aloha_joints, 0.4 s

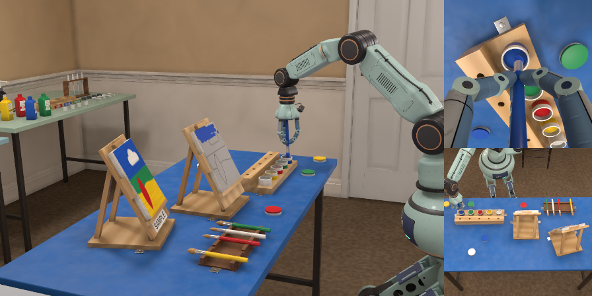R joints 42 35 75 7 64 -156, 420 -389 112, -3 1 -100, -36 93 2, 5, tips 0 -10 145, 10 5 145, -9 4 145. Torso joints 177. Base. Camera 427 1634 608, 12 -96 -25, -99 -12 -1
[0.734, 0.605, 1.306, 0.127, 1.116, -2.721, 0.04, 0.000, -0.010, 0.145, 0.010, 0.005, 0.145, -0.009, 0.004, 0.145, 0.177, 0.000, 0.000, 0.000]

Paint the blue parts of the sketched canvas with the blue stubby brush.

[0.594, 0.452, 1.422, -0.038, 1.075, -2.600, 0.19, 0.000, 0.015, 0.128, -0.022, -0.013, 0.117, 0.022, -0.013, 0.118, 0.177, 0.000, 0.000, 0.000]
